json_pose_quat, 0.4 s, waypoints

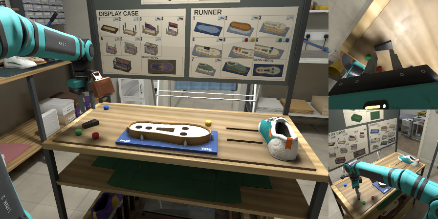R 543 -90 92, 0 0 -100, 65 -76 0, 35. Camera -355 -292 423, 92 -11 -37, -12 -99 -1
{"arm": {"position": [0.543, -0.090, 0.092], "rotation": [0.001, -0.939, -0.344, 0.000], "gripper": 0.035}}

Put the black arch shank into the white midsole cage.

{"arm": {"position": [0.542, -0.090, 0.040], "gripper": 0.083}}
